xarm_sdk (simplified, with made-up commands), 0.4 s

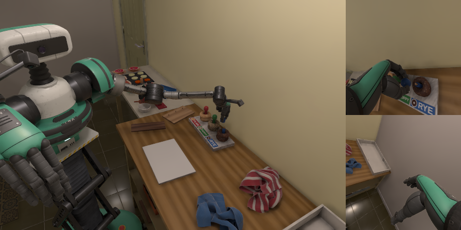R 448 -262 537, 0 0 -100, 100 0 0, 96, tips 15 -12 123, 21 106 124, 4 106 125, -13 107 122, -28 104 102. L 501 628 164, -1 1 -100, 5 -100 -1, 20, tips 15 -29 124, 24 -63 125, 6 -65 125, -10 -42 58, -22 -41 52. Base. Camera 785 -367 841, -44 71 -55, 85 53 0
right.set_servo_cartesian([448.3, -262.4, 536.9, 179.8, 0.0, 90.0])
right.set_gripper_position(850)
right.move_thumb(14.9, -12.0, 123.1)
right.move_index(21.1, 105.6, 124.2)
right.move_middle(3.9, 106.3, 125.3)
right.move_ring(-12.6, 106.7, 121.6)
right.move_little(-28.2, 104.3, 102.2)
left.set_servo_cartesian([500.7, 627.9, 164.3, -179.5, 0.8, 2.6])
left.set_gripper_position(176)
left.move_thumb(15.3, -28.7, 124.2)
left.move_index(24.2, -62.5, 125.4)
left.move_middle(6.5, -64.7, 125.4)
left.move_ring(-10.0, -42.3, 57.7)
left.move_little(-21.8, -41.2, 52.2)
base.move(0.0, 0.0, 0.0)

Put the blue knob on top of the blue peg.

right.set_servo_cartesian([447.5, -262.1, 537.2, 179.8, 0.0, 90.0])
left.set_servo_cartesian([514.5, 625.2, 157.3, -179.4, 0.3, 1.8])
left.set_gripper_position(46)
left.move_thumb(16.3, -34.2, 123.2)
left.move_index(23.6, -59.7, 124.6)
left.move_middle(6.3, -59.9, 123.6)
left.move_ring(-10.1, -42.4, 57.5)
left.move_little(-21.5, -41.2, 52.1)
